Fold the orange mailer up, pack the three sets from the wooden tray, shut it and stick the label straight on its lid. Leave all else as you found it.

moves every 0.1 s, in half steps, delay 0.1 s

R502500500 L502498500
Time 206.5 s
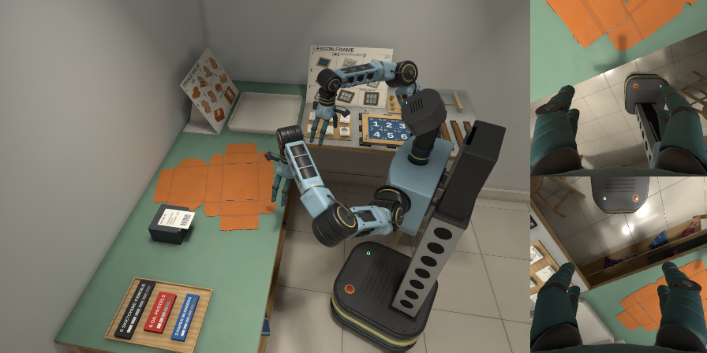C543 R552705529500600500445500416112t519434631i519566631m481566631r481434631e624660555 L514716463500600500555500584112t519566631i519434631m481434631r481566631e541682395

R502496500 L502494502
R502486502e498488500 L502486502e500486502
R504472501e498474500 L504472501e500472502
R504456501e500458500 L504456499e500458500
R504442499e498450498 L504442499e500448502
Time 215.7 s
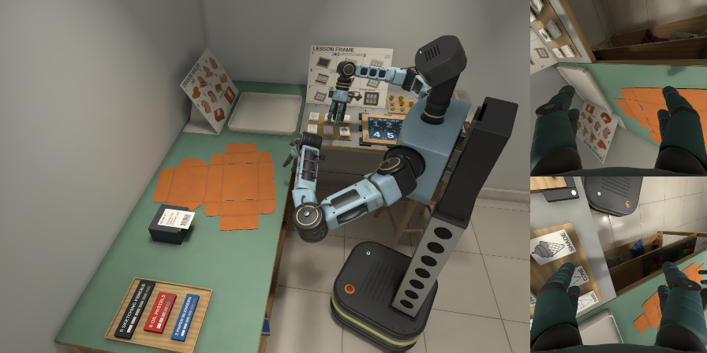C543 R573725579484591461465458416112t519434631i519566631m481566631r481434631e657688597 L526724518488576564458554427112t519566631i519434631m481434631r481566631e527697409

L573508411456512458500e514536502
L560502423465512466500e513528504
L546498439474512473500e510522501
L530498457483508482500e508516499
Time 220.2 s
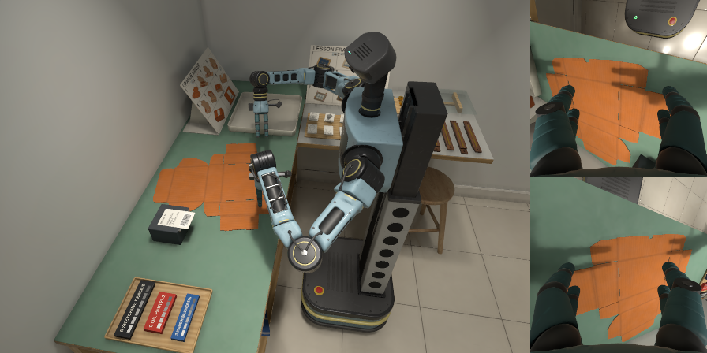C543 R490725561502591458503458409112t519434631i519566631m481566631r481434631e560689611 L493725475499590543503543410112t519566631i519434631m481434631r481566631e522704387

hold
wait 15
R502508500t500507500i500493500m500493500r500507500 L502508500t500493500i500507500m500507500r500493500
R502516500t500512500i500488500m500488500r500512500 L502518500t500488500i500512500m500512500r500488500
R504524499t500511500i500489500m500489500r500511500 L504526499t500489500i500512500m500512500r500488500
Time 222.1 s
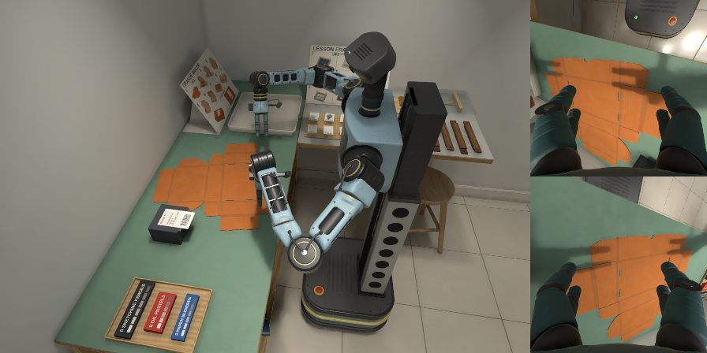C543 R490726561502591458503458409108t519438631i519562631m481562631r481438631e560689611 L493726475499590543503543410108t519562631i519438631m481438631r481562631e522704387

R504528499t500511500i500489500m500489500r500511500 L504528499t500489500i500511500m500511500r500489500
R504530499t500511500i500489500m500489500r500511500 L504528499t500489500i500511500m500511500r500489500
R502528500t500511495i500489497m500489497r500511497 L504528497t500489495i500511496m500511496r500489496
R502528500t500511488i500489491m500489491r500511491 L502528498t500489488i500511491m500511491r500489491
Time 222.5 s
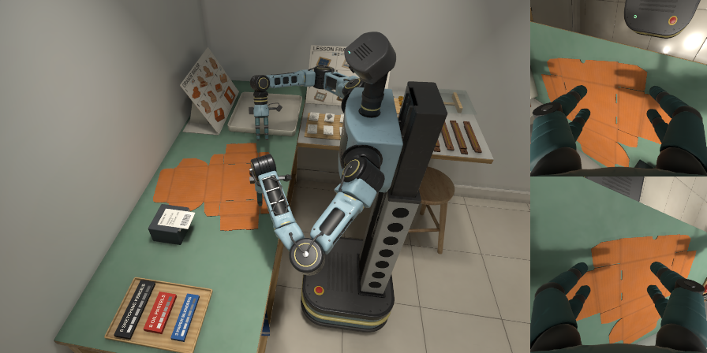C543 R490731561502591458503458409079t519454631i519548631m481548631r481452631e561690611 L493731475499590543503543410078t519547631i519452631m481452631r481548631e524706386

R504528499t500516483i500486485m500486485r500514485 L502528498t500484482i500515484m500515484r500485484
R504530497t500514485i500485483m500485483r500515483 L502530500t500486485i500515484m500515484r500485484
R504528499t500510490i500488487m500488487r500512487 L504530499t500490490i500512487m500512487r500488487
R504528499t500503496i500492491m500492491r500508491 L502530500t500497496i500508491m500508491r500492491
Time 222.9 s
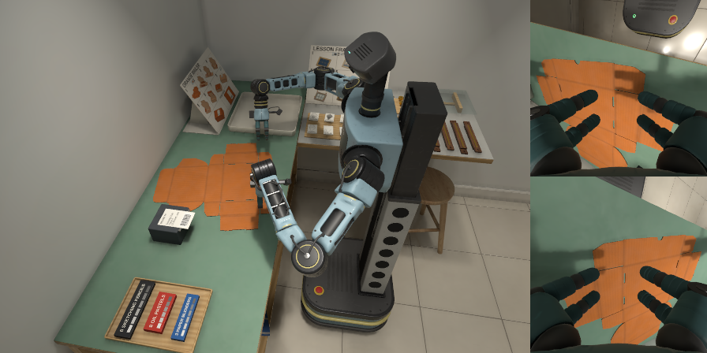C543 R491735561502591458503458409043t519472613i519531616m481531616r481469616e561691611 L493735475499590543503543410042t519528613i519470616m481470616r481530616e526707385

R502528500t500502497i500497496m500497496r500503496 L504528499t500498498i500502497m500502497r500498497
R502528500i500498498m500498498r500502498 L504528499i500502498m500502498r500498498
R502530500t500502499i500498499m500498499r500502499 L502528500t500497499i500503499m500503499r500496499
R504530499t500504498i500493497m500493497r500507497 L502530498t500499499i500501499m500501499r500499499
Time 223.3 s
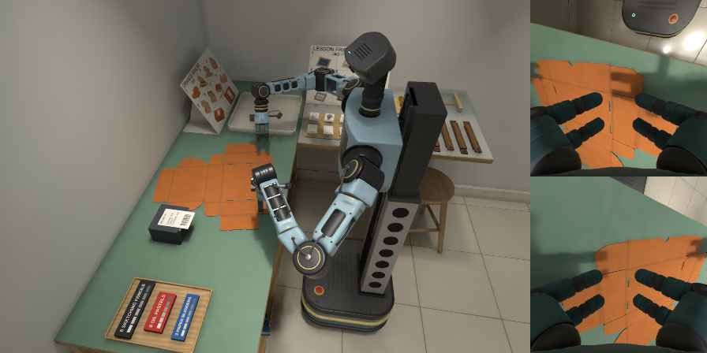C543 R491740561502591458503458409035t519475609i519526610m481526610r481474610e562692611 L494740475499590543503543410034t519525610i519475610m481475610r481525610e527708385

R502528500t500502499i500498499m500498499r500502499 L502530498t500497498i500504498m500504498r500496498
R502528500t500499501i500501500m500501500r500499500 L502528500t500501500i500499500m500499500r500501500
R502528500t500498501 L504528499i500499500m500499500
R504530497 L504528499
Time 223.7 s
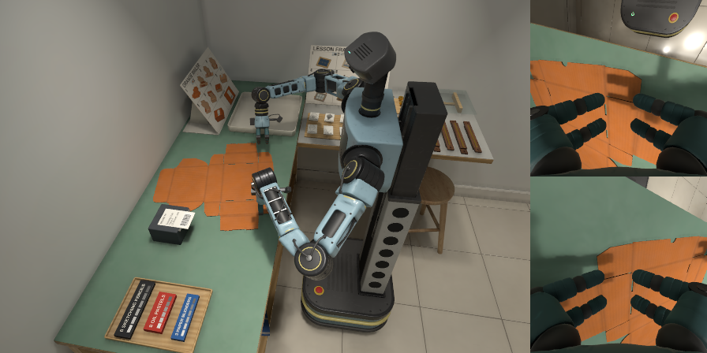C543 R491745561502591458503458409031t519476609i519523609m481523609r481477609e562694610 L493745475499590543503543410031t519524609i519477609m481477609r481523609e528709385

R502528498 L502528500r500501500
R502528500 L502528500
R502528500 L502530500
R502530500 L502530498
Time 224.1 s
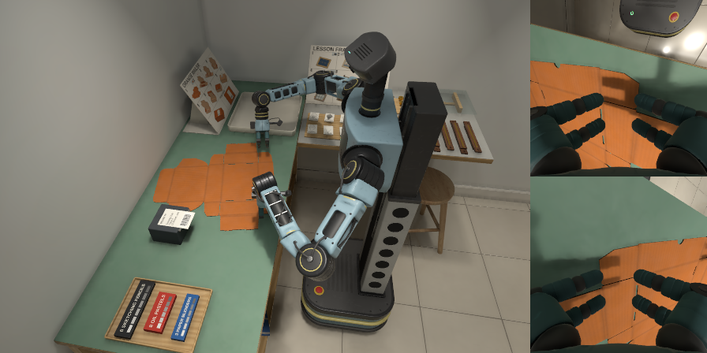C543 R491749561502591458503458409033t519476609i519524609m481524609r481476609e562695610 L494749475499590543503543410033t519525609i519476609m481476609r481524609e530710385

R502528500 L502528498
hold
L502510500
L502504500
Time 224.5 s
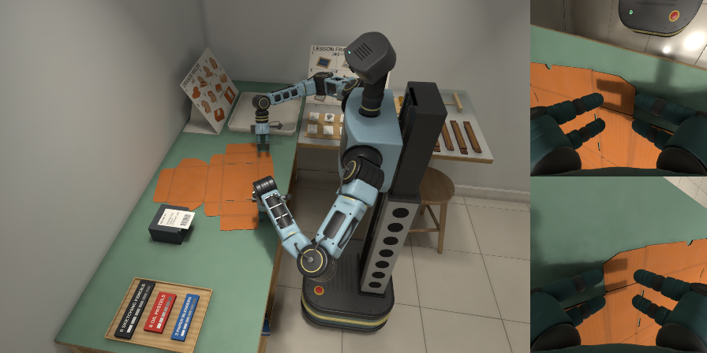C543 R491754561502591458503458409033t519476609i519524609m481524609r481476609e562697609 L494754475499590543503543410033t519525609i519476609m481476609r481525609e531711385

hold
R502500498
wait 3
R502508500 L502506500
R502524500 L502518500498500500500
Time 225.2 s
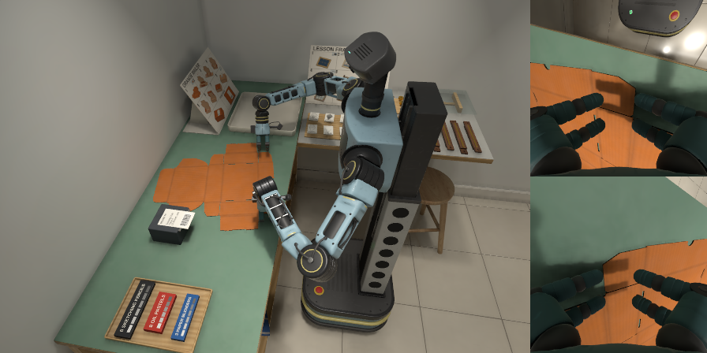C543 R491754561502591458503458409033t519476609i519524609m481524609r481476609e562697609 L494754475499590543503543410033t519525609i519476609m481476609r481525609e531711385

R502530500500498502500 L502518500
R500524500 L502508500
R500514502 L502496498
R502508500 L502494498
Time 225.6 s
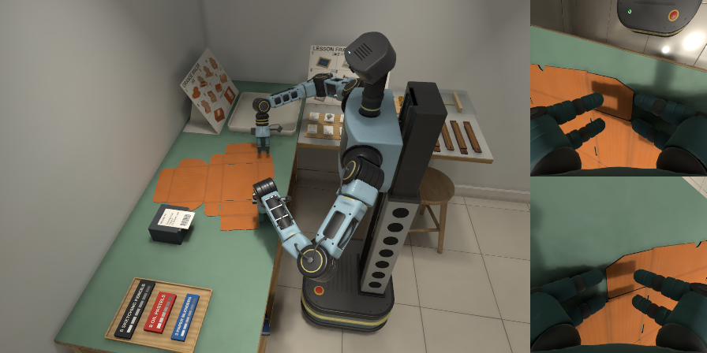C543 R491758561502591458504458409033t519476609i519524609m481524609r481476609e562698609 L494756475499591542503542409033t519525609i519476609m481476609r481525609e531712385

R502506500t500499501 L500498498
R502502500r500498501 L500502500
Rt500498502
Rt500497502r500497502
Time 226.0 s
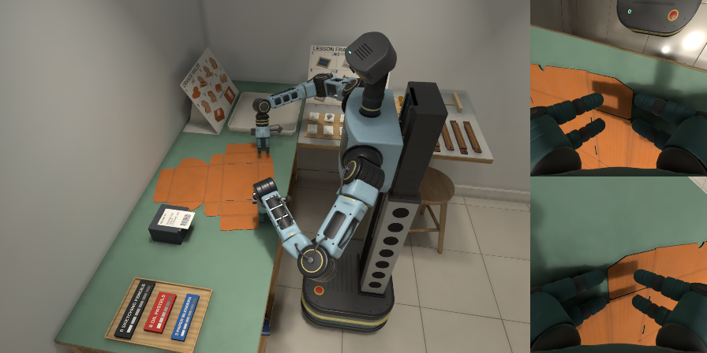C543 R491758561501591458504458409031t519477608i519524609m481524609r481477608e562698609 L494756475499591542503542409033t519525609i519476609m481476609r481525609e531712385

hold
Rt500497502r500497502
Rt500497502
Rr500497502
Rt500497502
R502502500t500496502 L500502500
R502500500498502498500r500496502 L500508502
R501500496 L499510508502500502500
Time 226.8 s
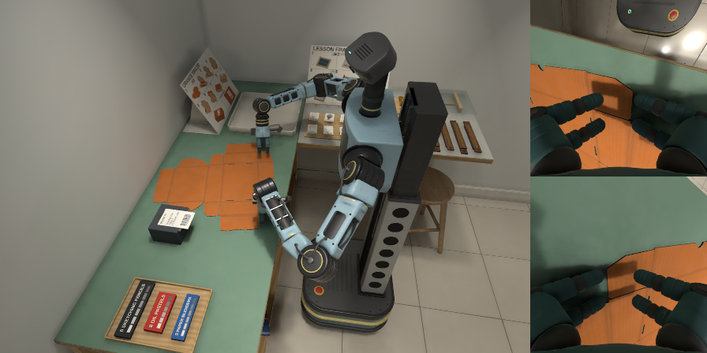C543 R491758561501591458504458409032t519476609i519524609m481524609r481476609e562698609 L494756475499591542503542409033t519525609i519476609m481476609r481525609e531712385

R502500488 L500508516
R503502481 L501504522
R503502477 L501502522
R503500479r500498501 L500498518
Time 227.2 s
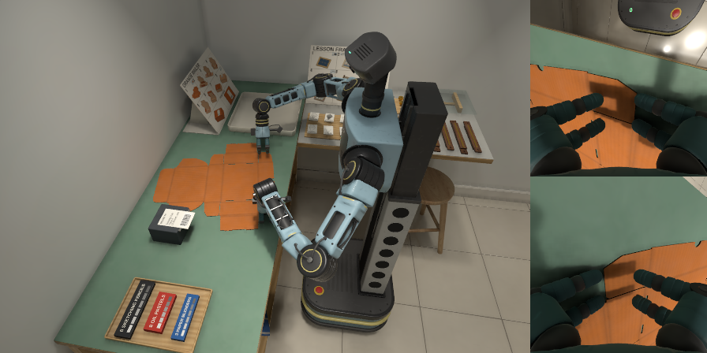C543 R491757560501591458503458409034t519474610i519524609m481524609r481474610e562698609 L494757477498590543503543410033t519525609i519476609m481476609r481525609e531713386

R504494483 L500492512
R502484484496500501500t500499501i500499500m500499500r500500501 L502482512502500500500
R502470484t500503498i500496498m500496498r500505498 L502468514504500499500
R503458479494500501500t500505497i500495498m500495498r500507496 L502456518506500501500t500498499i500502499m500502499r500497499
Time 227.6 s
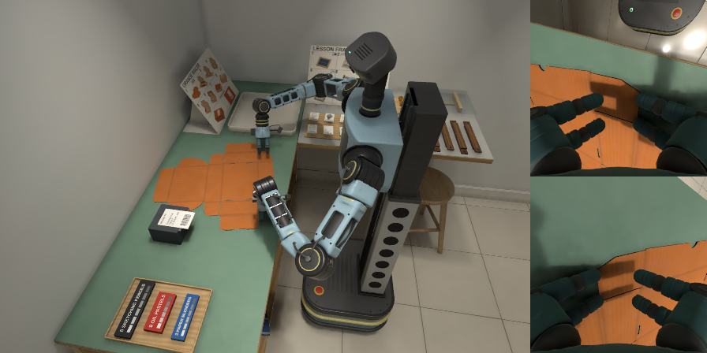C543 R491756559502591458503458409036t519472612i519524609m481524609r481472612e561698609 L493756478498591542503542409034t519526611i519476609m481476609r481526611e530714388

R504448471492500499500 L504448526508500501500t500496498i500505498m500505498r500494497
R505448461492500499500 L503448534508500501500
R506452453490500499500 L502450544508500499500
R505458445490500499500r500504499 L501458552510500499500
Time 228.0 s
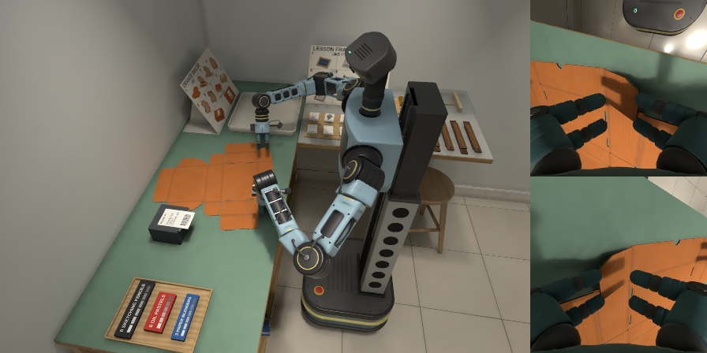C543 R491748557501590456503456410029t519475610i519520608m481520608r481475609e561696609 L493748480498590544503544410030t519525609i519479608m481479608r481525610e528713388

R504466439490500499500t500503500r500504499 L500464559510500501500t500497500r500495499
R505474437490500499500t500502500r500504499 L500474561510500501500r500497500
R505482433i500501500m500501500r500502500 L501482564t500501501i500498501m500498501r500499501
R505490433488500500500t500498501i500502501m500502501r500499501 L501490564510500501500r500501501
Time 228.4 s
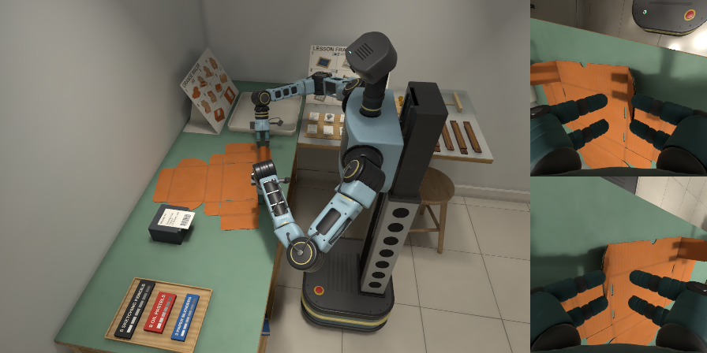C543 R491741549502588453503453412024t519479607i519520607m481520607r481480607e559696608 L493741488498588547503547412024t519520607i519480607m481480607r481521607e523714394

R505498435486500500500t500495503i500505502m500505502r500495503 L501498564514500500500i500497501m500497501r500503501
R504506439482500500500t500494503 L500508561518498502500t500503502r500503502
R505516445480500499500t500493503r500494503 L499516553520498501500
R504526453478500499500t500493504r500493503 L500528544522498501500t500504502i500499501m500498501
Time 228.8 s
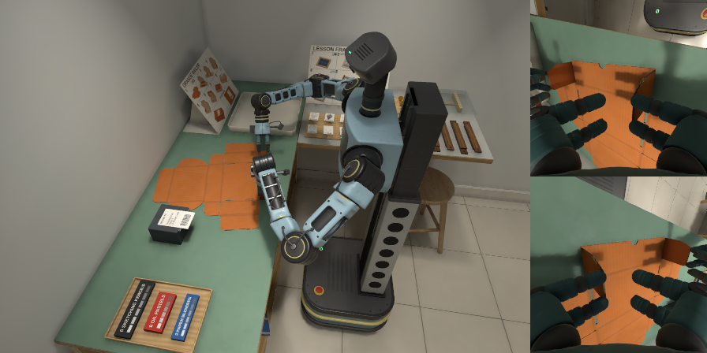C543 R492740539502585448503448415028t519479607i519523609m481523609r481479607e556698606 L493740498498585552503552415026t519520607i519478608m481478608r481521607e520717401

R503538463478500499500t500492504r500493503 L501536536522500501500i500499501r500503502
R502538471478500499500t500498501r500495502 L500538528520500501500t500503501i500498501m500498501r500503501
R505538477480500501500t500500499r500499500e507518495 L503538520518500502500r500503501
R504536485482502500500t500501499r500501499 L502538512518500502500
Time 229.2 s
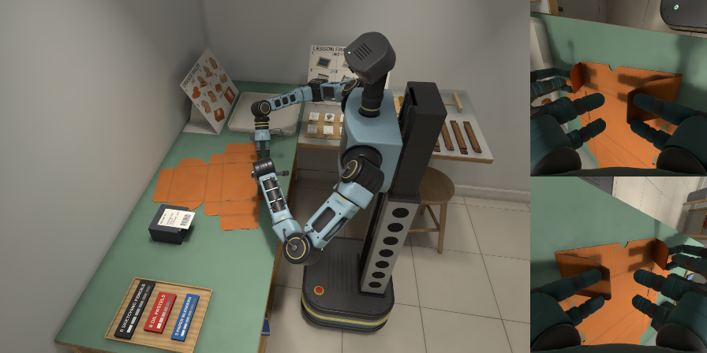C543 R491744532503579438503438421035t519473611i519524609m481524609r481474610e556703605 L492744505498579561503561421031t519524609i519477609m481476609r481523609e523721403

R503536490484502500500t500501499 L501536508516500502500
R501532494488502500500 L501532504514500502500
R501528496490500499500 L500526502510500503500
R502520498 L502522500508500501500
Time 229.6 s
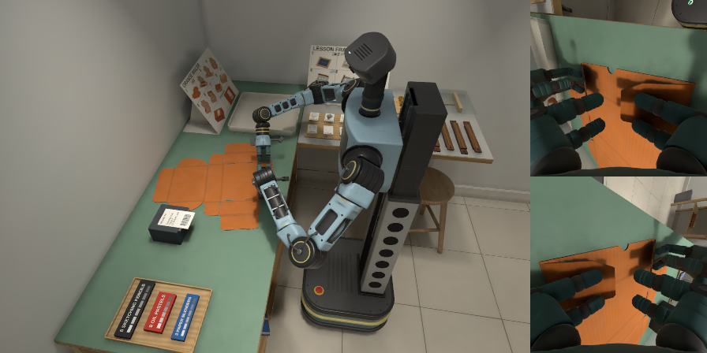C543 R492750530502573431502431427033t519475609i519524609m481524609r481475609e558705604 L492750507498573568502568427033t519525609i519476609m481476609r481524609e527723401

R502512500496500501500
R502506500
hold
hold
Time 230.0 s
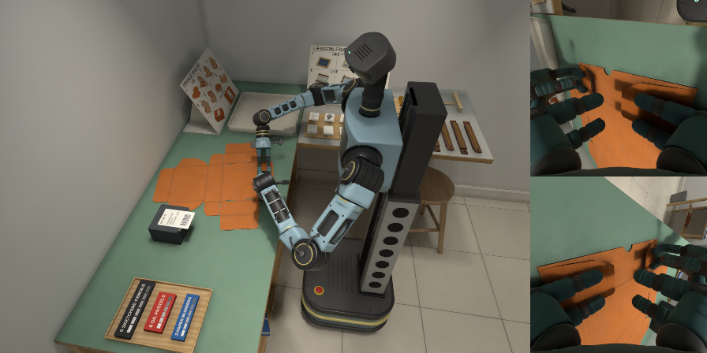C543 R492753530502571429502429430033t519475609i519524609m481524609r481475609e558706604 L493753507497571571502571429033t519525609i519476609m481475609r481525609e529724400

hold
Lt500501501
hold
Rt500501500
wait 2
Rt500499500r500500501
R501488496504500499500t500499500 L501488504498500500500
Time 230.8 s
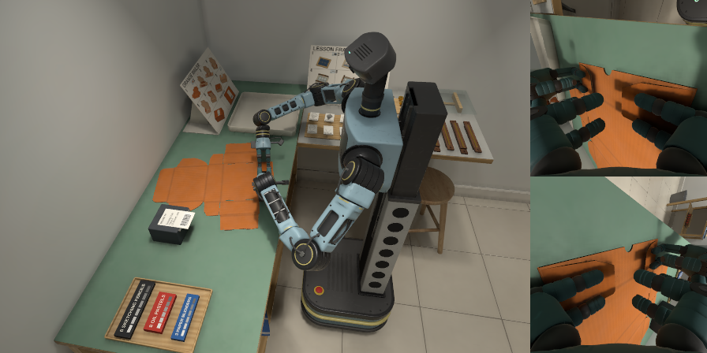C543 R492753530502570429502429430032t519476609i519524609m481524609r481475609e558707604 L492753507497571571502571429033t519525610i519476609m481475609r481525609e529724400

R503466490508500501500 L501468510492500501500
R502440488516500502500 L501442510484500500500
R501420492522500501500 L503420508478500499500
R501410510528500500500 L503410490471500498500
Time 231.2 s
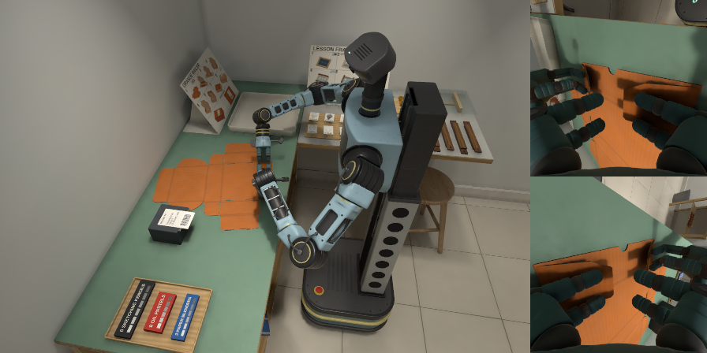C543 R492749529502573432502432427033t519475609i519524609m481524609r481475610e557705604 L492749508497573568502568427033t519525610i519476609m481475609r481525609e526723402

R499412535533500502500 L505410465467500498500t500500499
R499438565547500502500t500502499i500498499m500498499r500501499 L505438433451500499500t500499499i500502499m500502499r500498499
R499480593569500503500t500503499i500495498m500495498r500504498 L507480404431500497500t500497499i500505498m500505498r500495498
R499508593571500502500t500501500i500500499m500500499r500501499 L505508404427500496500t500499500i500500499m500500499r500499500
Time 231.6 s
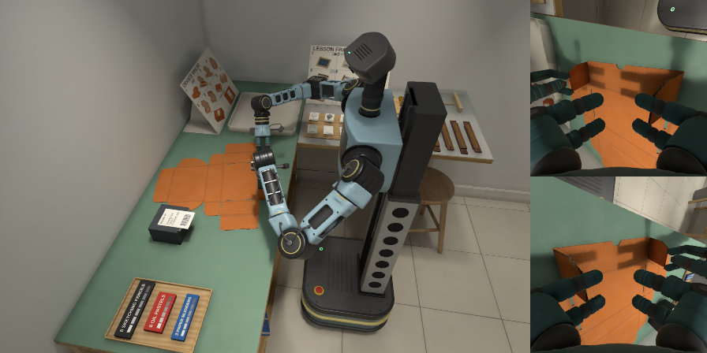C543 R492736533501584446502446416033t519476609i519524609m481524609r481475610e554698605 L493736504498584554503554416033t519525609i519476609m481476609r481525609e517717406

R497514565553500501500i500501501m500501501 L503514431447498497500i500499500m500499500
R499508535t500499501i500502501m500502501 Lm500498501
R500502512512500500500 L502502484488500500500
Rr500499500
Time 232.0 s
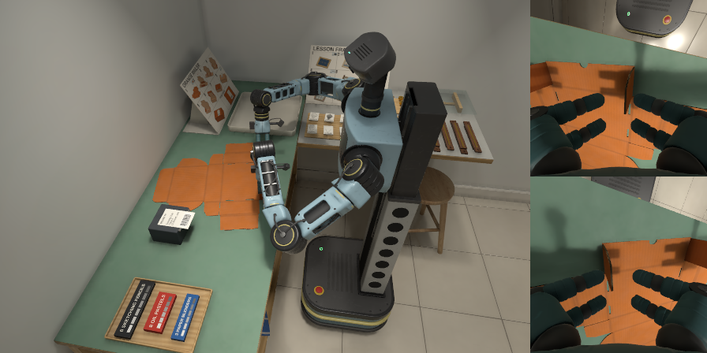C543 R491737546501596473503473404031t519477609i519523609m481523609r481477609e552694605 L493737491498596527504527404031t519524609i519477608m481477609r481523609e512711407

R502500500
hold
R502514498t500502499i500498499m500498499r500502499 L502514502t500499499i500502500m500502499r500498499
R502536498502498500500t500504498i500495498m500495498r500505498 L503536504t500497498i500504498m500505497r500495497
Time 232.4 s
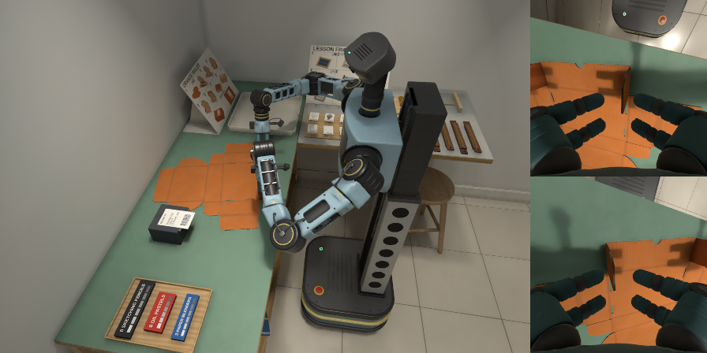C543 R491737546501597475503475403031t519476609i519523609m481524609r481476609e551694605 L493737490499597524503524403031t519524609i519477609m481476609r481524609e512711408

R502558498t500501499i500498499m500498499r500502499 L503558506500500498500t500499499i500501499m500502499r500498499
R502570498t500500501i500500501m500500501r500500501e503516495 L503570506t500497499i500504498m500504498r500496498
R502564498502498502500t500499501 L503564506t500500502i500499502m500499502r500501502
R502540498 Li500499502
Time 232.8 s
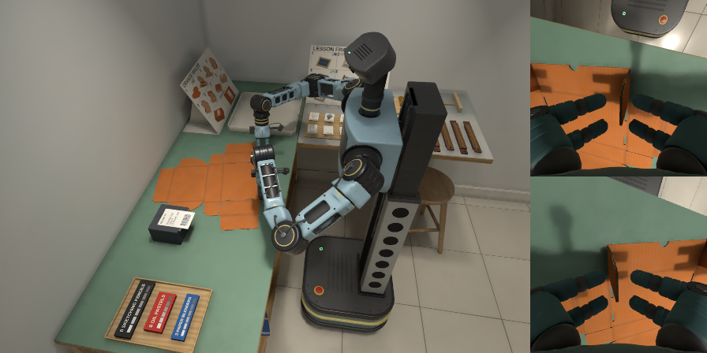C543 R491745546502597476503476403026t519478608i519521608m481521608r481479608e552696605 L493745491499597524504524403026t519522608i519479607m481479607r481520607e514713408

L502520500t500501501
hold
R504502499500500500500t500505500i500495500m500495500r500505500 Lt500495500i500505500m500505500r500495500
R502500500 Lt500495500
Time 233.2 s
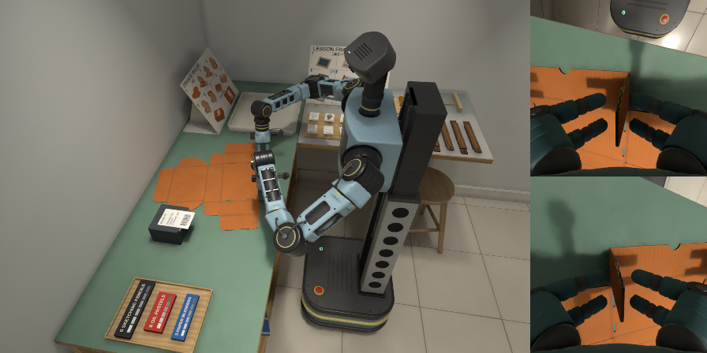C543 R491750546501597477504477403028t519478609i519522609m481522609r481478609e552697604 L493750492500597524504524403027t519522609i519479609m481478609r481521609e515715407

Rt500505500i500495500m500495500r500505500 Lt500495500i500505500m500505500r500495500
Rt500505500i500495500m500495500r500505500 Lt500495500i500505500m500505500r500495500
Rt500505500i500495500m500495500r500505500 Lt500495500i500505500m500505500r500495500
Rt500505500i500495500m500495500r500505500 Lt500495500i500505500m500505500r500495500
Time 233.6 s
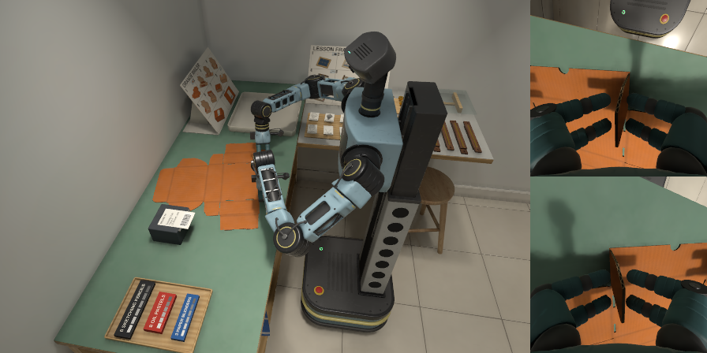C543 R491750546501597477504477403016t519484609i519516609m481516609r481483609e552697604 L493750492500597524504524403015t519516609i519484609m481484609r481516609e515715407

Rt500505500i500495500m500495500r500505500 Lt500495500i500505500m500505500r500495500
Rt500505500i500495500m500495500r500505500 Lt500495500i500505500m500505500r500495500
Rt500505500i500495500m500495500r500505500 Lt500495500i500505500m500505500r500495500
Rt500505500i500495500m500495500r500505500 Li500505500m500505500r500495500
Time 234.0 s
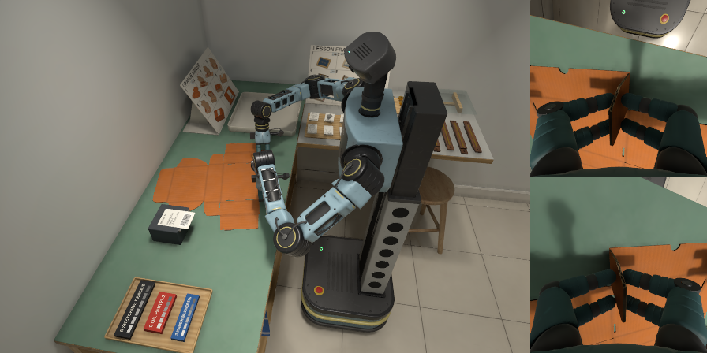C543 R491750546501597477504477403003t519491609i519510609m481510609r481489609e552697604 L493750492499597524504524403003t519509609i519490609m481490609r481510609e515715407

Rt500499500i500500499m500500499r500505500 Lt500498498i500504497m500504497r500496497
Rt500504496i500493494m500493494r500506495 Lt500493493i500511490m500511490r500490490
Rt500509491i500486487m500486487r500512488 L502500500t500489489i500516484m500516484r500484484
Rt500512489i500481482m500481482r500516483 Lt500489490i500517484m500517484r500483484
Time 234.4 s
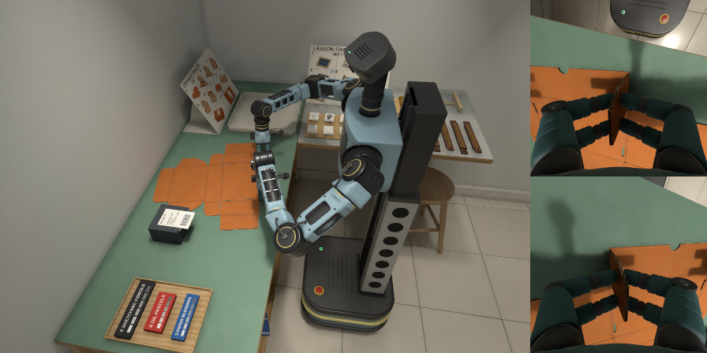C543 R491750546501597477504477403000t519492609i519509609m481509609r481493609e552697604 L493750492500597524504524403000t519507609i519492609m481493609r481507609e515715407

R509498493500502500500i500483484m500483484 L505498495500502500500i500516485m500516485r500484485
R520498481498506500500t500511491r500516485 L510498486500506500500
R535500463498510500500 L516498472500510500500
R555500446498516500500 L522498453502516500500
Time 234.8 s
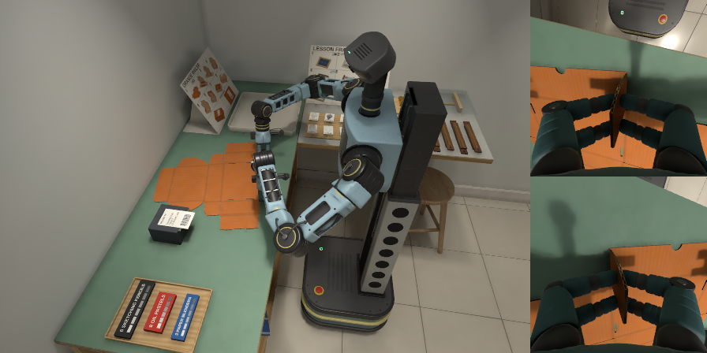C543 R492750546501597477503477403000t519493608i519507608m481507608r481493608e552697605 L494750491500597523503523403000t519507608i519493608m481493608r481507608e515714407

R569500432498520500500 L528498440502522500500
R576498423498524500500 L531498433502524500500
R573498425498522500500 L530498437502524500500
R560498437498520500500 L523498448502520500500
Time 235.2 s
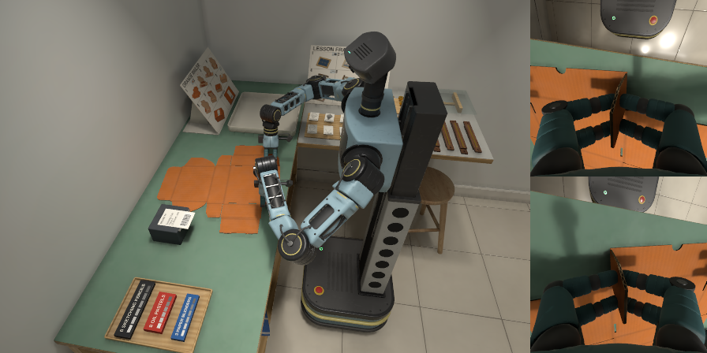C543 R501750537498597478494477403000t519493608i519507608m481507608r481493608e554699605 L497750482502597523493523403000t519507608i519493608m481493608r481507608e519713398

R542498456t500506496i500491493m500491493r500509493 L517498465502514500500t500494496i500508493m500508493r500491493
R524500472t500500501i500501500m500500499r500500499 Lt500501500i500501500m500499500r500499500
Rt500498500i500502500m500502500r500498500 Lt500502500i500498500m500498500r500502500
R505500493498502500500t500496500i500504500m500504500r500496500 Lt500504500i500496500m500496500r500504500
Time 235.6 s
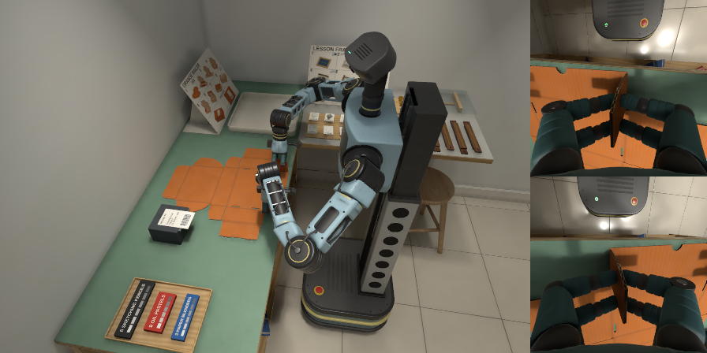C543 R508750529496597478485477404000t519493608i519508609m481507609r481492608e554701604 L500750475504597524485524404000t519507608i519493608m481493608r481507608e522710391

R504498497t500492499i500507499m500508499r500492500 Lt500507500i500493500m500493500r500508500
Rt500492501i500507500m500508500r500492501 Lt500507500i500492500m500493500r500508500
Rt500495500i500505500m500505500r500495500 Li500495500r500505500
Rt500499501 Lt500501500i500498500
